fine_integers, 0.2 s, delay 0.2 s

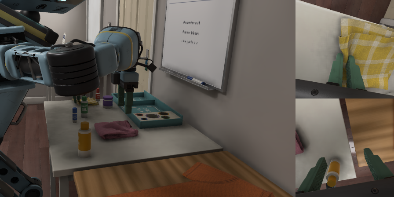R 397 -318 981, 0 1 -100, 0 -100 -1, 70. L 344 393 796, 13 0 -99, 99 4 13, 9. Base. Camera 127 -1138 1248, 38 89 -26, 92 -38 7
39677,-31782,98066,-31352,-48,29,6960,34435,39272,79606,21031,21929,1388,850,0,0,0

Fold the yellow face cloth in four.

39691,-31772,98071,-31353,-49,29,6960,34737,39256,81624,21042,21961,1345,579,15,24,4
